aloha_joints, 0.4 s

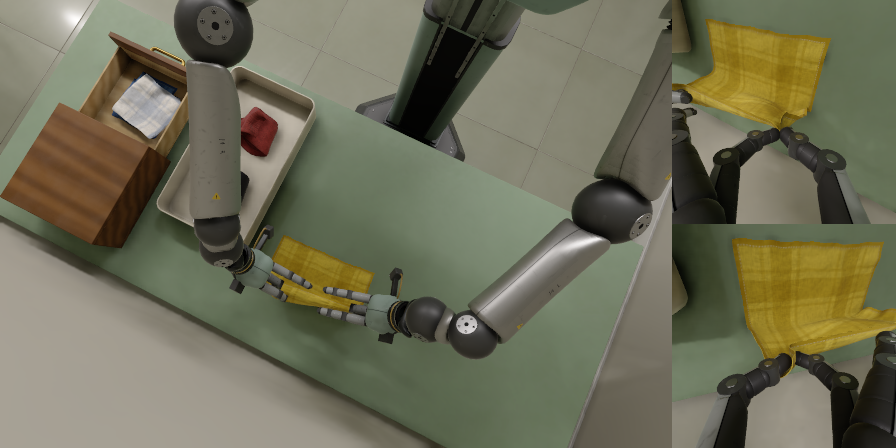R joints 77 14 -121 43 -36 22 37, 706 -142 897, 16 30 -94, -12 95 29, 0, tips 0 -1 139, 23 99 132, 0 16 145, -23 49 147. L joints 49 19 -50 56 -62 -27 18, 669 86 913, 23 -36 -90, -14 91 -40, 0, tips 0 4 145, 23 -102 129, 0 -12 144, -23 -104 128. Torso joints 909. Base. Camera 622 -5 1783, -12 -6 -99, -46 89 0
[0.861, 0.324, -0.866, 0.975, -1.074, -0.466, 0.311, 0.00, 0.000, 0.004, 0.145, 0.023, -0.102, 0.129, 0.000, -0.012, 0.144, -0.023, -0.104, 0.128, 1.346, 0.252, -2.115, 0.749, -0.636, 0.389, 0.653, 0.00, 0.000, -0.001, 0.139, 0.023, 0.099, 0.132, 0.000, 0.016, 0.145, -0.023, 0.049, 0.147, 0.909, 0.000, 0.000, 0.000]

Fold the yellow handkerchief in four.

[0.806, 0.335, -0.886, 1.029, -1.061, -0.494, 0.323, 0.00, 0.000, -0.007, 0.140, 0.023, -0.102, 0.129, 0.000, 0.003, 0.138, -0.023, -0.104, 0.128, 1.331, 0.269, -2.130, 0.814, -0.637, 0.328, 0.629, 0.00, 0.000, 0.003, 0.137, 0.023, 0.099, 0.132, 0.000, 0.001, 0.139, -0.023, 0.049, 0.147, 0.909, 0.000, 0.000, 0.000]
